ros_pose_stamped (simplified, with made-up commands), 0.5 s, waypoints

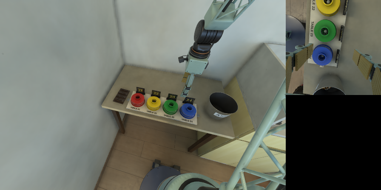R 596 100 219, 0 0 -100, 100 0 0, 120. Base. Camera 53 230 758, 60 16 -79, 26 -97 0
pose: {position: {x: 0.5959, y: 0.1000, z: 0.2186}, orientation: {x: -0.706, y: -0.708, z: -0.001, w: 0.000}}
gripper: {position: 0.1198}
base: {forward: 0.0000, left: 0.0000, turn_left: 0.000}

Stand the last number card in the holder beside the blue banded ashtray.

finished: true
